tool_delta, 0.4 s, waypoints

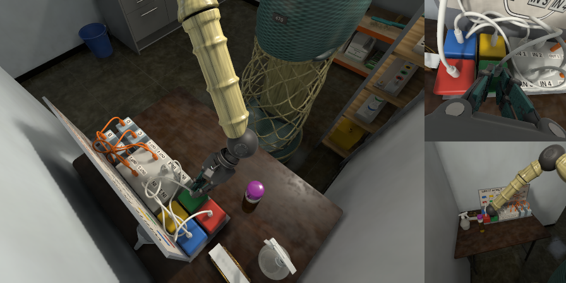R -73 683 220, -59 74 -33, -49 -1 87, 15. Base. Camera 801, -3 86 51, 100 4 0

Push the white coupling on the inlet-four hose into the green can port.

R498500507500500500485 B500500500
